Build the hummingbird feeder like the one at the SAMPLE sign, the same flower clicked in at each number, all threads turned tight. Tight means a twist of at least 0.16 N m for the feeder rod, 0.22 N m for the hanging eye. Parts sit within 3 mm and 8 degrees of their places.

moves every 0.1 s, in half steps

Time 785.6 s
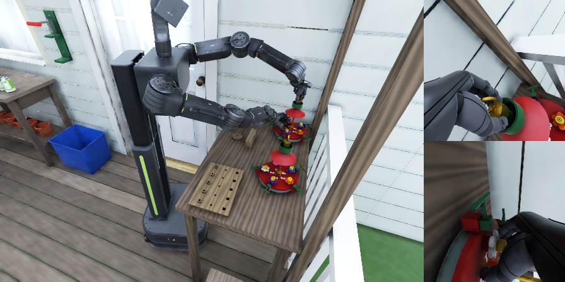C538 R605681512569570483529494595044t509513604i514570605m503569605r490570602l477571592e521624446 L614635507500600501425500434019t513476604i520445605m505444605r492466553l483467548e536574532

L500502502498624501500r500500498l500500498
L500502502498630500500t501486496r500500498l500500498
L500502500498632500500
L500502500498632500500r500500498l500500498
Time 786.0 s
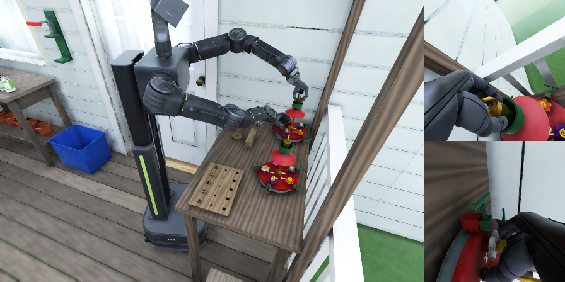C538 R605681512569570483530495595044t509512604i514569605m503569605r490570602l477571592e521624446 L614635507499600501400499509019t512476604i520445605m505444605r492467551l482467545e534575554

L500502500498630500500
L502502500496626499500
L502502500496622499500r500499498l500499499
L504502501498618500500
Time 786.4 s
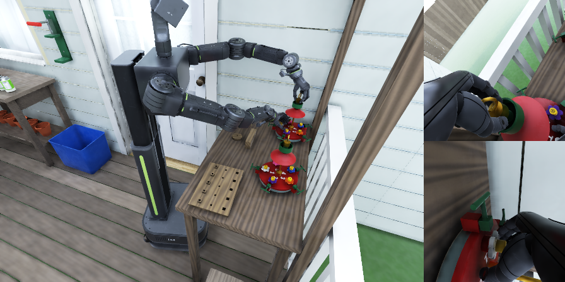C538 R605681512569570482530495595044t509512604i514569605m503569605r490570602l477571592e521624446 L614635507499600501435498576019t513476604i520445605m505445605r492466549l482467544e534587560

L500502498496592499500
L499502496496554499500
L497502497
Lr500499499l500499499
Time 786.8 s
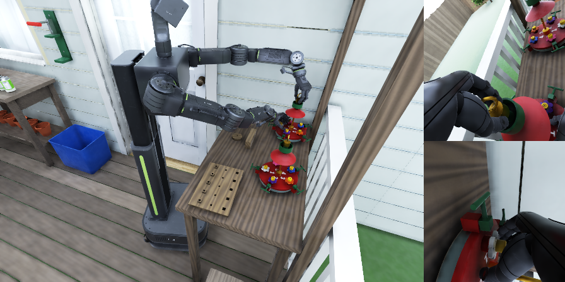C538 R605681512569570482530495595044t509512604i514569605m503569605r490570602l477571592e521624446 L614635507500600500463500593019t514476604i520445605m505445605r492466548l482466543e537592549

hold
Lt500486496
L499500498500490500500t500493498i499503499m500502499
Re498502508 L499500498500474500500t501500500i500499500m500499500r500501501l500501501e493488533
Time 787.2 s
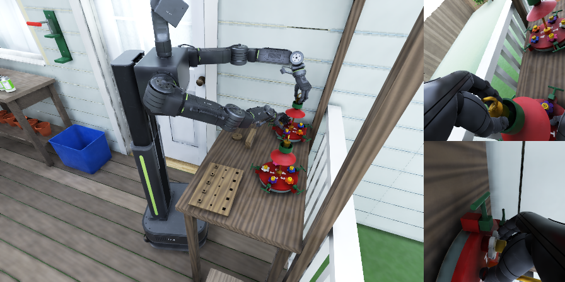C538 R605681512569570483530495595044t509512604i514569605m503569605r490570602l477571592e521624446 L614635507500600500460500592020t513477604i520445605m505445605r492465547l482465543e537592550

L500498498500444500500t500501500
L500498500500410500500t500501500i500498500m500498500
L498500500500388500500t500501500i500497500m500498500
L497500497498378500500t500503500i500496500m500496500e490424508
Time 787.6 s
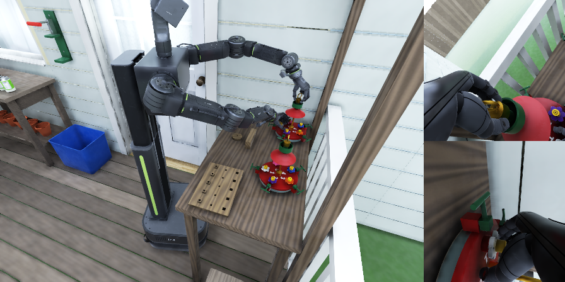C538 R605681512569570482530495595044t509512604i514569605m503569605r490570602l477571592e521625446 L614635507499600502418499557024t513479605i520442605m505442605r492466548l482466544e534585560

L497500495496374499500t500506500i500494500m500493500r500500502l500500502
L500498498498372500500i500495500m500495500r500500503
L502498499500372498500e511464416
L502498499502372499500r499499504l501501504
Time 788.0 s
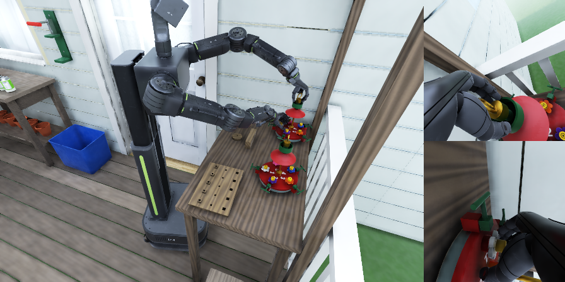C538 R605681512569570482530495595044t509512604i514569605m503569605r490570602l477571592e521624446 L614635507499600499402499482035t513484605i520437605m505437605r492466551l482466546e534574553

L502498499502372499500r500500503
L500498498502372499500l501500503e514534367
L497500497502398500500t499500500r500500502l500500502
L495500497502442500500
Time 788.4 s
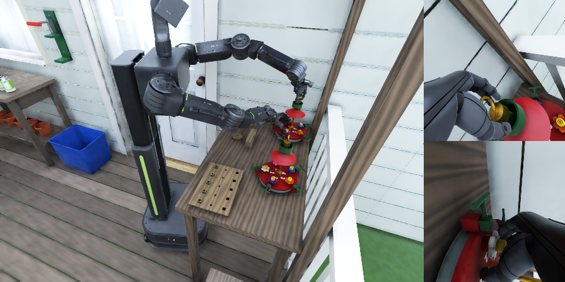C538 R605681512569570483530494595044t509513604i514569605m503569605r490570602l477571592e521624446 L615635507500600500437500422036t513485605i520437605m505437605r492466555l482467550e537577533

Lr500500501
hold
hold
Lt500499500i500501500
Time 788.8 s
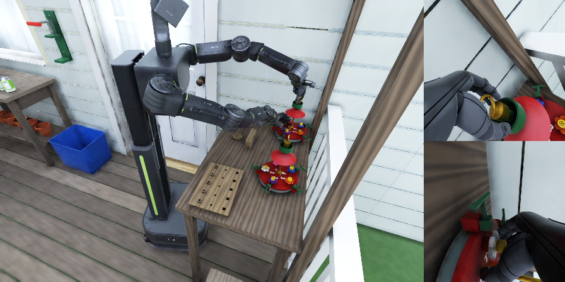C538 R605681512569570483530495595044t509512604i514569605m503569605r490570602l477571592e521624446 L614635507500600500441500420035t512485605i520437605m505437605r492466555l482467550e537578529

L500500500500498500500t500495500i500506500m500505501
L500500500500496500500t500495500i500510500m500510501
L500500500500494500500t500495500i500505500m500505500
L498500500500494500500t500496500i500505500m500505500e498500483
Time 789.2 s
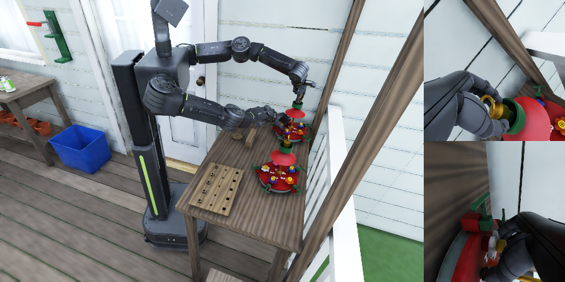C538 R605681512569570483530495595044t509512604i514569605m503569605r490570602l477571592e521624446 L614635507500600500443500418023t512479605i520444606m505443606r492466555l482467550e537579528

L498502500500494500500t500496500i500501500m500501500
L498500500500494500500t500499500i499502500m500501500
L498500500500494500500t501494498i499504498m500504498r500500499l500500499
L498500500500498500500t501489497i499507498m500507497r500500497l501500498
